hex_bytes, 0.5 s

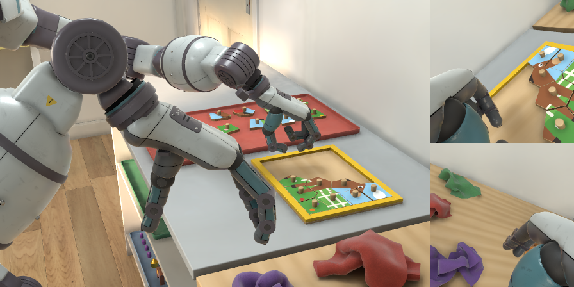R -30 391 636, 0 100 0, 99 0 -12, 119, tips 21 -14 152, 30 130 154, 6 130 155. L 161 603 1289, 5 100 -1, -100 5 -4, 10, tips 24 -37 133, 26 -79 135, 9 -54 92. Base. Camera 654, -2 41 91, 100 4 0

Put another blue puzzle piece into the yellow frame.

8008008008008008000008008008008008008008008008004197867FB8007D435DEAD800800800800800800800800800800800800
